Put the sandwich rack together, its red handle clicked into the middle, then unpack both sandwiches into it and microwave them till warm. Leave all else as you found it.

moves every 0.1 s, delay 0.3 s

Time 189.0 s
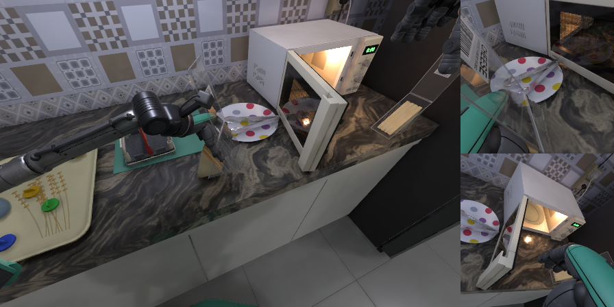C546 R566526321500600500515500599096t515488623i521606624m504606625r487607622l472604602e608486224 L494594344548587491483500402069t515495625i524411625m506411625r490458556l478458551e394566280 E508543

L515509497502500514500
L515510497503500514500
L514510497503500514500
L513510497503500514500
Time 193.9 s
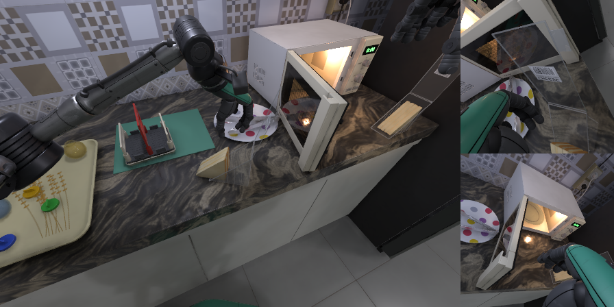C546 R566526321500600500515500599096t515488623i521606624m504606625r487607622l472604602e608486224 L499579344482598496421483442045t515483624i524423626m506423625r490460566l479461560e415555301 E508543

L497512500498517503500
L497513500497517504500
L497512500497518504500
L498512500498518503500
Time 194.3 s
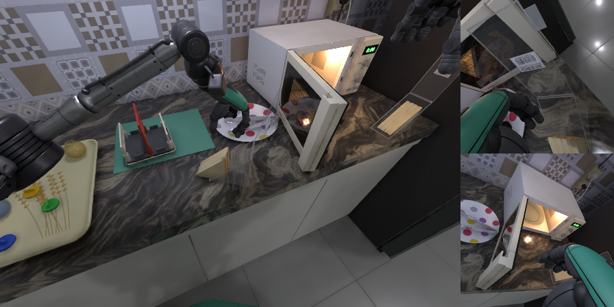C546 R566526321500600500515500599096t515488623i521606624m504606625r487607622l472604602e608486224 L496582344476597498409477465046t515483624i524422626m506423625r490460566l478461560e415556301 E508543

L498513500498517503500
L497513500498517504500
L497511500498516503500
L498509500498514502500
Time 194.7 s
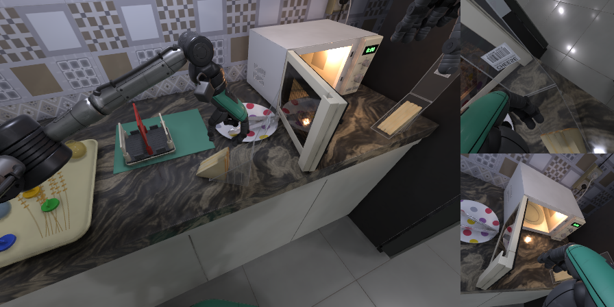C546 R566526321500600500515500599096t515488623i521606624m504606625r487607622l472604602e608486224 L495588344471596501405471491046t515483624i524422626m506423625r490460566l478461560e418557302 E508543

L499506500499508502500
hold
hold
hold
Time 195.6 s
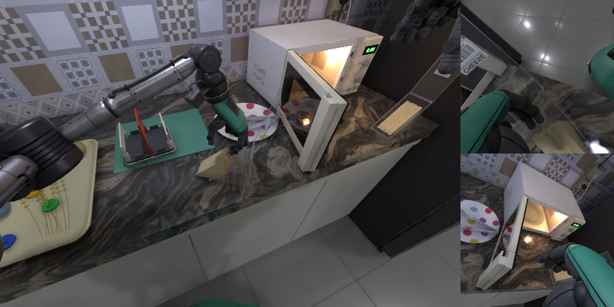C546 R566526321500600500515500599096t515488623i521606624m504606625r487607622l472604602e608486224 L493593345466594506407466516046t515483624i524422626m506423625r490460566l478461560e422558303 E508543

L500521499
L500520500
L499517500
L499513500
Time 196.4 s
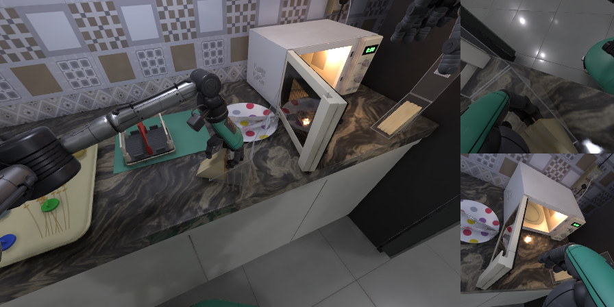C546 R566526321500600500515500599096t515488623i521606624m504606625r487607622l472604602e608486224 L491606343463593506409463517046t515483624i524422625m506423625r490460566l478461560e420562301 E508543

Lt500491500i500509500m500508500
Lt500488500i500512500m500512500
Lt500489500i500511500m500512500
Lt500496499i500503499m500502499r500500499l501500499
Lt500490497i499506498m500504498r500500497l501500497
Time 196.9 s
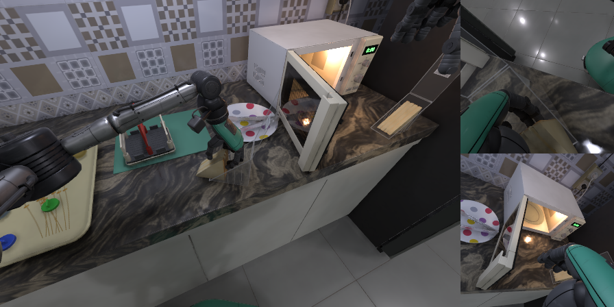C546 R566526321500600500515500599096t515488623i521606624m504606625r487607622l472604602e608486224 L491607343463593506409463517040t515480624i524426626m506425625r490460566l478461560e420562301 E508543

Lt500489497m500505498
Lr500500497l501500497
Lr500500497l500500497
Lr500500497
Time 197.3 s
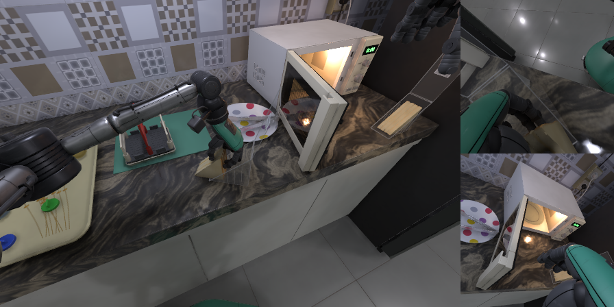C546 R566526321500600500515500599096t515488623i521606624m504606625r487607622l472604602e608486224 L491607343463593506409463517029t515475624i524432625m506431625r490460565l479461559e420562301 E508543

Lr500500497l500499498
Lr500499497l500499498
hold
L499498500l500499499
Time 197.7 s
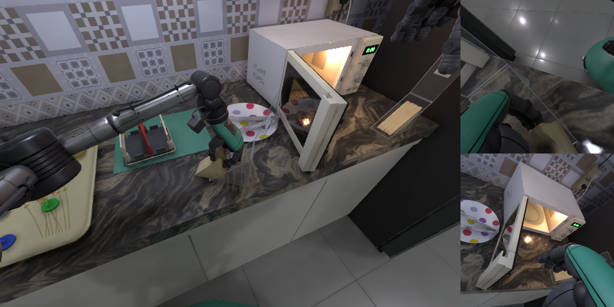C546 R566526321500600500515500599096t515488623i521606624m504606625r487607622l472604602e608486224 L491607343463593506409463517024t515472624i523434625m507434625r490460561l479461555e420562301 E508543

L498491500r499499499l500499499
L496483501
L493477501r500499499
L490473502t500494499
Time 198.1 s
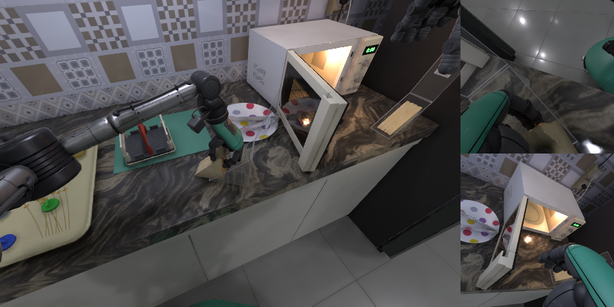C546 R566526321500600500515500599096t515488623i521606624m504606625r487607622l472604602e608486224 L491607343463593506409463517023t515472624i523434625m507434625r490459558l479460553e420562301 E508543

L486469503500499500500m500502499
L483466503500497500500
L486463502499491500500
L492461503500485501500
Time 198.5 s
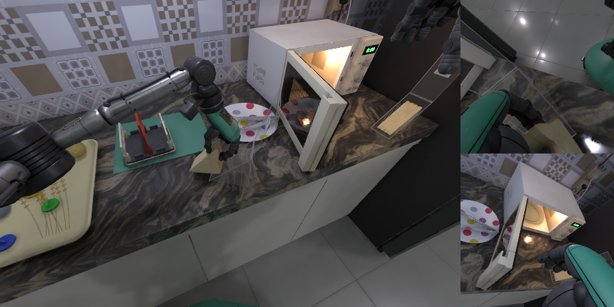C546 R566526321500600500515500599096t515488623i521606624m504606625r487607622l472604602e608486224 L488598344464593506409463517022t515471624i523434625m507434625r490458558l478459552e418559301 E508543

L497462501500483501500
L497466500500482500500e497484502
L494471498500481500500
L489476496500481500500
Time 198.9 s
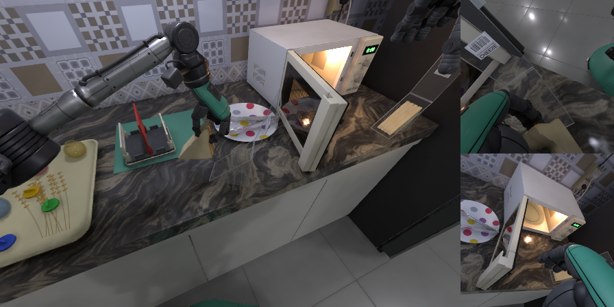C546 R566526321500600500515500599096t515488623i521606624m504606625r487607622l472604602e608486224 L483582345463593501407463505022t515471624i523434625m507434625r490458557l478459552e415553301 E508543

L483482493500482500500
L478487491500482500500
L473493489500482500500
L470497489500481500500
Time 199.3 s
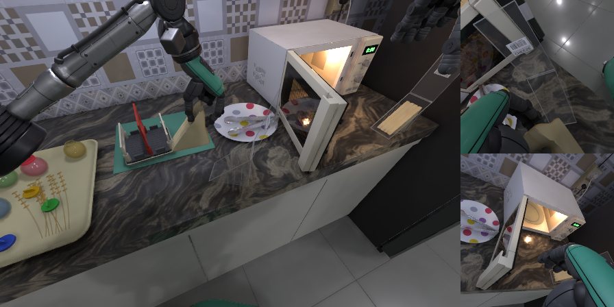C546 R566526321500600500515500599096t515488623i521606624m504606625r487607622l472604602e607486224 L480570344464593492409463479022t515471624i523434625m507434625r490458557l478459552e412548301 E508543

L469499491500481500500
L469500494500482501500
L469499500500482501500
L470499505499482500500
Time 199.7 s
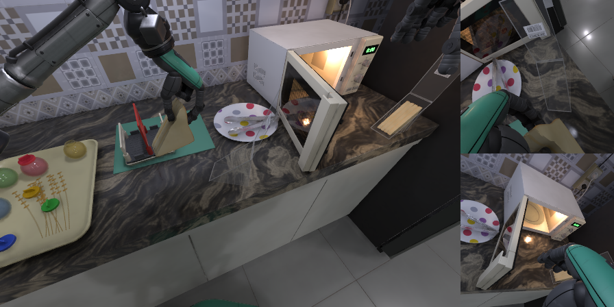C546 R566526321500600500515500599096t515488623i521606624m504606625r487607622l472604602e608486224 L469566339468593483418464455022t515471624i523434625m507434625r490458557l478459552e402547295 E508543

L471499511500482500500
L472500516500482500500
L473500520500481500500
L474500523500481500500
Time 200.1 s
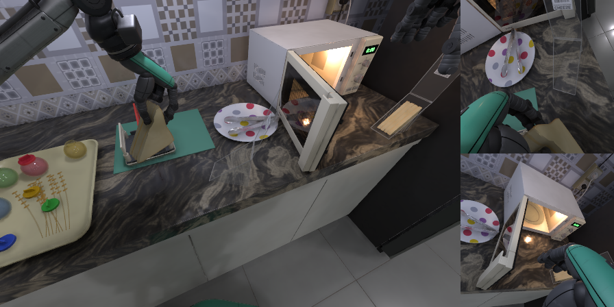C546 R566526321500600500515500599096t515488623i521606624m504606625r487607622l472604602e608486224 L456566338474593475434464434022t515471624i523435625m507434625r490458557l478459552e393546287 E508543

L473499525501482501500
L473499525501482501500e500494501
L474499524500482500500
L473499524500482500500
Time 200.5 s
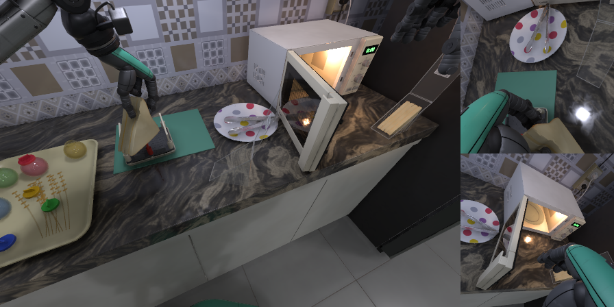C546 R566526321500600500515500599096t515488623i521606624m504606625r487607622l472604602e608486224 L444566346483593469454464418021t515471624i523435625m507434625r490458557l478459552e390545284 E508543

L473500524501482501500
L473500524501481501500
L474500524501482500500
L474500524501482500500
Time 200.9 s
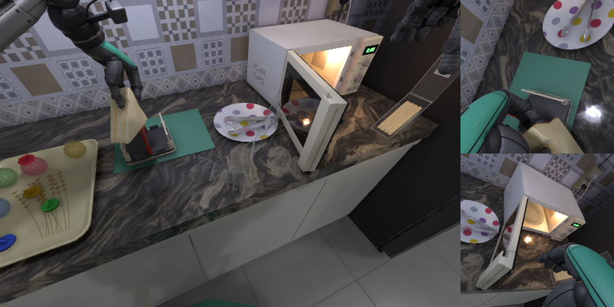C546 R566526321500600500515500599096t515488623i521606624m504606625r487607622l472604602e608486224 L433566357492593465478464409021t515471624i523435625m507434625r490458557l478459552e391543285 E508543

L475501523501482501500
L477503521501481501500
L483511515501481500500
L489520509501482500500
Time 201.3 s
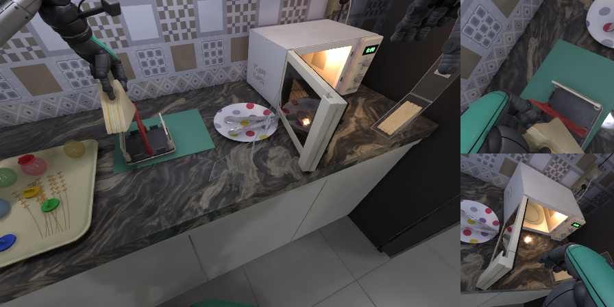C546 R566526321500600500515500599096t515488623i521606624m504606625r487607622l472604602e608486224 L421566367502594465504465406021t515471624i523435625m507434625r490458557l478459552e393543287 E508543

L495524504500485501500
L498522501500487501500
L500513500
L500504499501498500500
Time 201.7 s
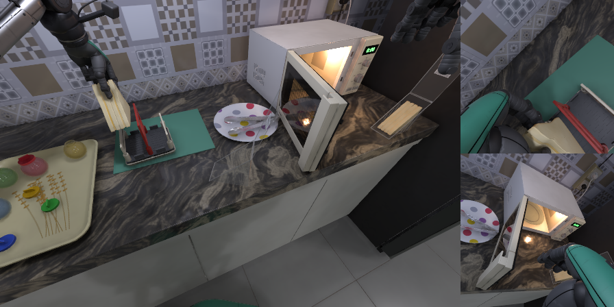C546 R566526321500600500515500599096t515488623i521606624m504606625r487607622l472604602e608486224 L414571374511594467529465411021t515471624i523435625m507434625r490458557l478459552e395543289 E508543

hold
hold
L501500500
hold
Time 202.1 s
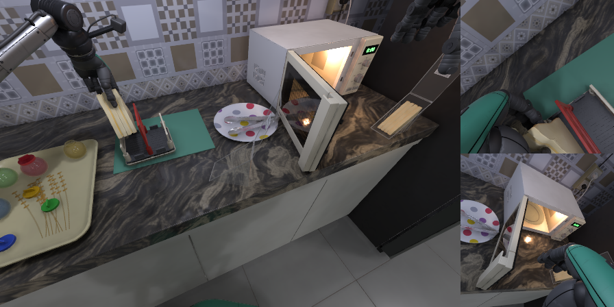C546 R566526321500600500515500599096t515488623i521606624m504606625r487607622l472604602e608486224 L414578374514594469540466415021t515471624i523435625m507434625r490458557l478459552e395546289 E508543

hold
hold
hold
L504502505497501504500
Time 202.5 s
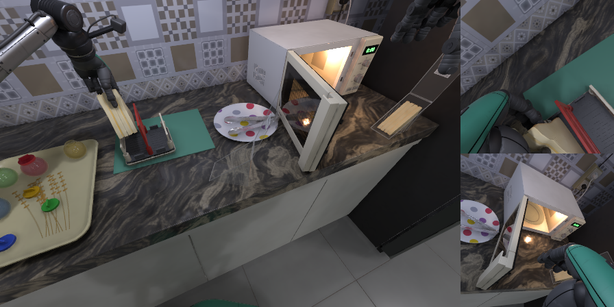C546 R566526321500600500515500599096t515488623i521606624m504606625r487607622l472604602e608486224 L414578374514594469540466415021t515471624i523435625m507434625r490458557l478459552e395546289 E508543

L507505510496502508500
L507511510497502507500
L504518506498501505500
L502524503
L500527500e499506499
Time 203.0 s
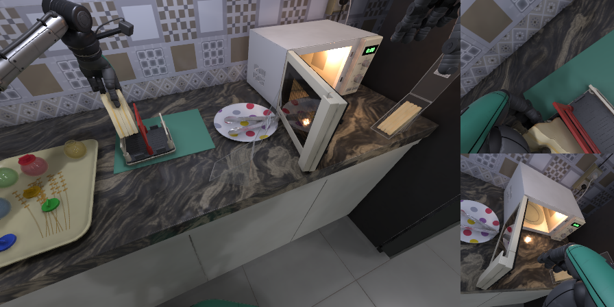C545 R566526321500600500515500599096t515488623i521606624m504606625r487607622l472604602e608486225 L415579376509594466540466415021t515471624i523435625m507434625r490458557l478459552e399546292 E508543

L499527499500500500500
L500525499
L500521500
L500515500
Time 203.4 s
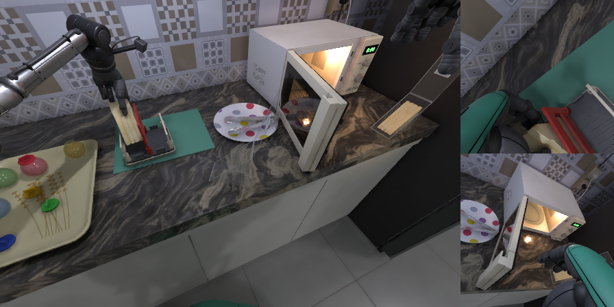C546 R566526321500600500515500599096t515488623i521606624m504606625r487607622l472604602e608486224 L416589378504593464541465416021t515471624i523435625m507434625r490458557l478459552e401548293 E508543

L500512500
L500511499
L500507499
hold
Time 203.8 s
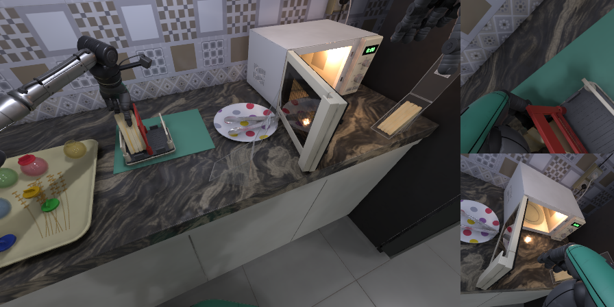C546 R566526321500600500515500599096t515488623i521606624m504606625r487607622l472604602e608486224 L416598378504593464541465416021t515471624i523435625m507434625r490458557l478459552e400551292 E508543

hold
Lt501497499i500502500m499501500l500500501
Lt500504500i500496500m500496500r500500503l501501503
L500500500t500511501i500490501m500490501r500501504l500501503
Lt500512501i500489501m500489501r500502507l500501506
Lt500511500i500491500r500501505
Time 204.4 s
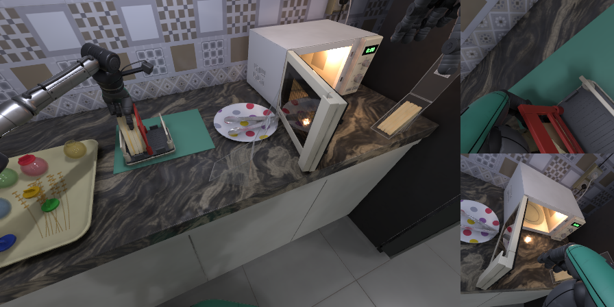C546 R566526321500600500515500599096t515488623i521606624m504606625r487607622l472604602e608486224 L416601378504593464541466416020t515470624i523435625m506435624r490458557l478459552e400552292 E508543

Lt500505500i500496500r500500504
Li500499500
hold
hold
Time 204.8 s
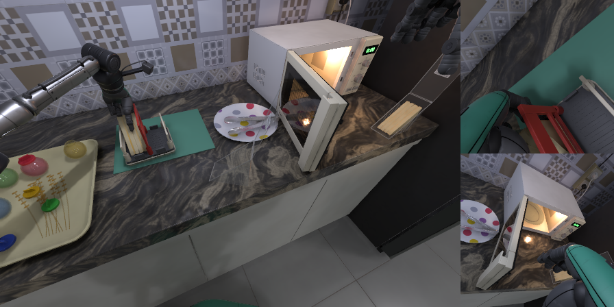C546 R566526321500600500515500599096t515488623i521606624m504606625r487607622l472604602e608486224 L416601378504593464541465416044t515482624i523423626m506423626r490460564l478461558e400552292 E508543

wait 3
L499499500
hold
L500499499
hold
hold
L499492503
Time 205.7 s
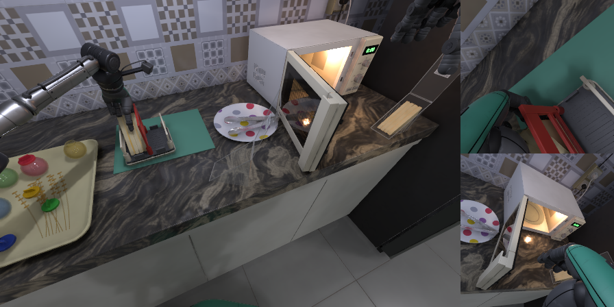C546 R566526321500600500515500599096t515488623i521606624m504606625r487607622l472604602e608486224 L415601378504593464541466416047t515484624i523422626m506423626r490459566l478460559e400552292 E508543

L499483505
L500476506
L500472506
L500467504
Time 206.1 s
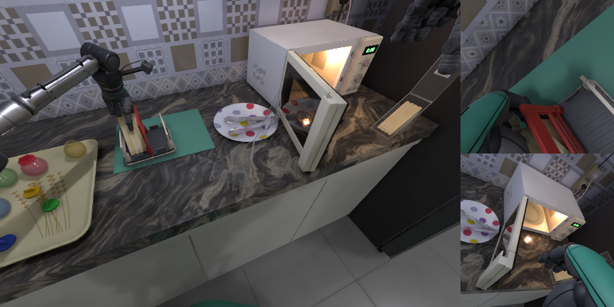C546 R566526321500600500515500599096t515488623i521606624m504606625r487607622l472604602e608486224 L415600378504593464541465416047t515484624i523422626m506423626r490459566l478460559e401552293 E508543

L499465501
L500470500
L500479500
L500489500
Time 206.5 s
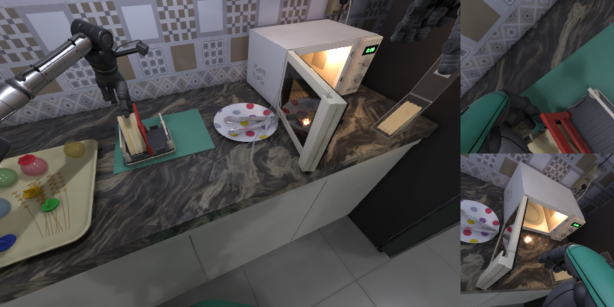C546 R566526321500600500515500599096t515488623i521606624m504606625r487607622l472604602e608486224 L415588380505593464541465416047t515484624i523422626m506423626r490459566l478460559e403548295 E508543

hold
hold
hold
hold
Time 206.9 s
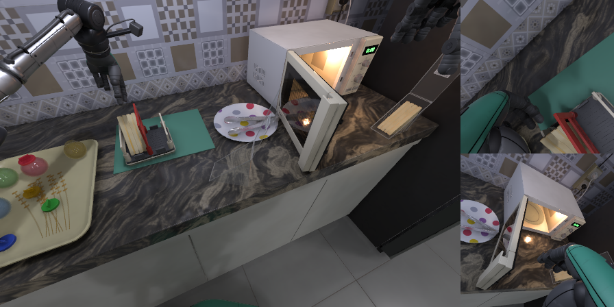C545 R566526321500600500515500599096t515488623i521606624m504606625r487607622l472604602e608486224 L415578380505593464541466416047t515484624i523422626m506423626r490459566l478460559e404544296 E508543

hold
Lt500503501i500496501m500498500r500501501
Lt500511501i500487501m500491501r500503512l501502506
Lt500521500i498478500m499481501r498492537l501500526
Lt500523498i498479498m498477500r496456553l497477546
Lt500517497i498487497m498481498r496439541l492441538
Li499494498r499449516l492438514
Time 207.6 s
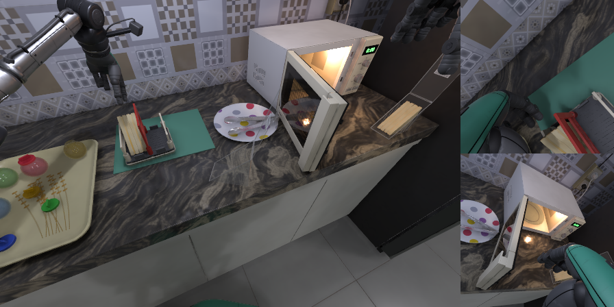C546 R566526321500600500515500599096t515488623i521606624m504606625r487607622l472604602e608486224 L415578380505593464541465416062t515491626i523413627m506417626r490462574l479462563e404544296 E508543

Lm499496499r501471500l496464497
Lr501487498l500486494
Ll501494497
L500496500501502500500t500490501i500505501m500505500r500504499l501502501
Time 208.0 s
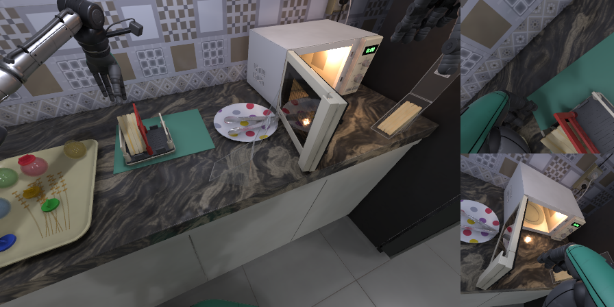C546 R566526321500600500515500599096t515488623i521606624m504606625r487607622l472604602e608486224 L415579380505593464541465416096t515512623i521396625m504394625r487402623l472404606e404544296 E508543

L501487500503508499500t500484501i500510501m500511500r500511500l500509504
L501479501504514497500t500484501i500512500m500513500r500511500
L500476503504517497500t500486500i500508499m500513500r500511500l500508503e494489496
L498478507505517496500t500486500i500509499m500512500r500511500l500508502e496490497
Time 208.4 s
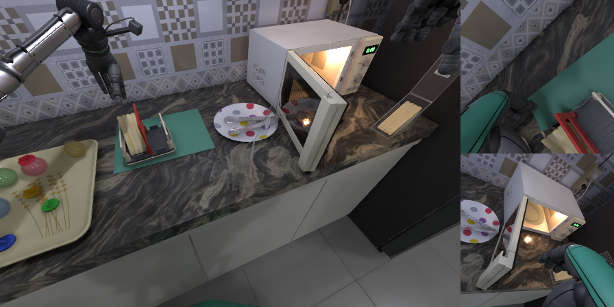C546 R566526321500600500515500599096t515488623i521606624m504606625r487607622l472604602e608486224 L415577380504594465539466414094t515506624i521398626m504397625r487397622l472399604e403544296 E508543

L495484513505518496500t500487500i500512500m500512500r500511500l501512502
L494491519505518496500t500488500i500513500m500512500r500512500l500515501
L493497524505518496500t500490500i500513500m500512500r500512500l500513500
L493499525506518496500t500492500i500512500m500512500r500512500l500512500
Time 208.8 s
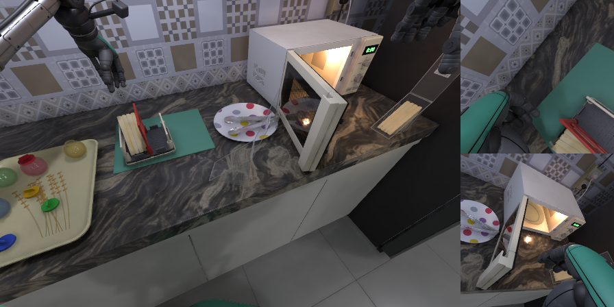C546 R566526321500600500515500599096t515488623i521606624m504606625r487607622l472604602e608486224 L415568383501596471515471405059t515487624i521412625m504414625r487412622l472411609e401540295 E508543

L495500521506518496500t500497500m500507500l500502500
L498499514506517496500t501495499i500503500m500501500r500506500l500503500
L501499506506517497500t500502500m500501500r500502500
L503499499506518497500t500501500i500501500r500503500l500503500
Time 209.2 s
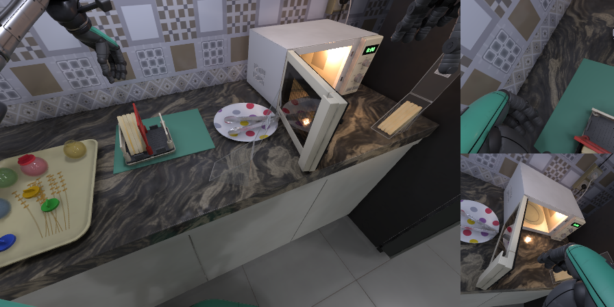C546 R566526321500600500515500599096t515488623i521606624m504606625r487607622l472604602e608486224 L412567393499597478487478403032t515475624i521429625m504429625r487427622l472428609e408537299 E508543

L506500491505518496500t501489497i500507498m500504499
L510500485505518496500t500501500i500501500m500501500
L512500479505518496500t500499500i500500501
L514500475504518496500t501490497i500505499m500504499
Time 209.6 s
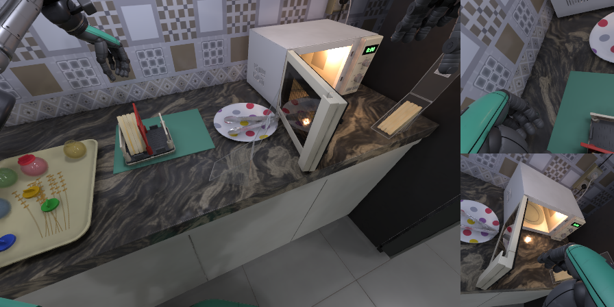C546 R566526321500600500515500599096t515488623i521606624m504606625r487607622l472604602e607486224 L412567395500599486460487409029t515475624i521431625m504431625r487432622l472430609e411536301 E508543

L515500473504518496500t500500501i500501500m500502500
L516500473504518495500t500494499i500504499m500503500
L515500474504518495500t499507502i500497501m500499501
L514501475504518495500i500498501e486507486
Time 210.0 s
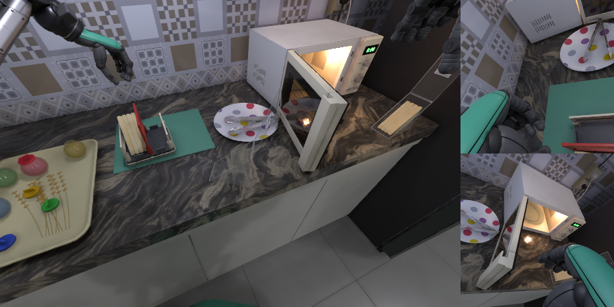C546 R566526321500600500515500599096t515488623i521606624m504606625r487607622l472604602e608486224 L418567386502600493437496423016t516466622i521436624m504434624r487433622l472431609e402543295 E508543

L512505478504518496500e489507487
L509511483504518496500e493507491
L506519489504518495500
L503523495504517496500
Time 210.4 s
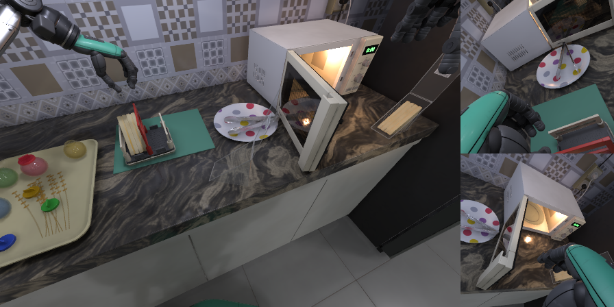C546 R566526321500600500515500599096t515488623i521606624m504606625r487607622l472604602e608486224 L425567376507600499419505442022t515471624i521434625m504434625r487433622l472431609e395548288 E508543

L501524498504516496500
L500519499503513497500
L500511499
hold
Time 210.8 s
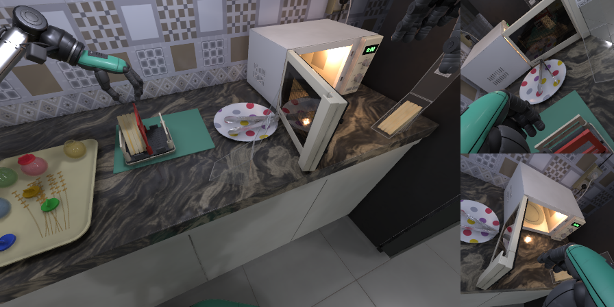C546 R566526321500600500515500599096t515488623i521606624m504606625r487607622l472604602e608486224 L427575372513599504407513466024t515472624i521433626m504434625r487433622l472431609e393552286 E508543

hold
L500499500
L498501500
L493506499
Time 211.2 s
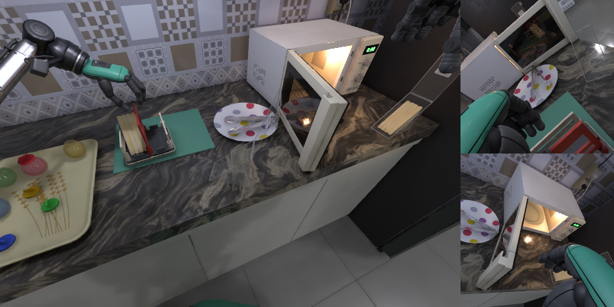C546 R566526321500600500515500599096t515488623i521606624m504606625r487607622l472604602e608486224 L427579372515599504405516474024t515472624i521433626m504434625r487433622l472431609e395554287 E508543

L491512498
L494518499
L498519500
L500516500
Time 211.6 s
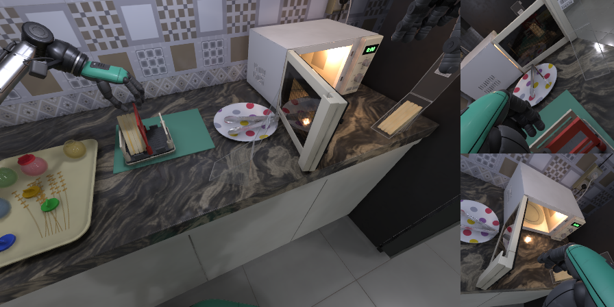C546 R566526321500600500515500599096t515488623i521606624m504606625r487607622l472604602e608486224 L425581372515599504405515474024t515472624i521433626m504434625r487433622l472431609e394554286 E508543

L500511500
hold
L500501499
Lt500499500i500502500m500502500r500502500l500502500
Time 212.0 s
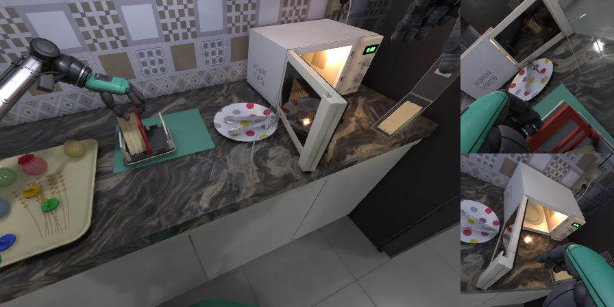C546 R566526321500600500515500599096t515488623i521606624m504606625r487607622l472604602e608486224 L424588372515599504405515474024t515472624i521433626m504434625r487433622l472431609e394557285 E508543

Lt500496500i500506500m500505500r500506500l500505500
Ll500505500
Lt500497500i500501499m500505500r500506500l501505500
Lt500497500m500505500r500506500l501505500
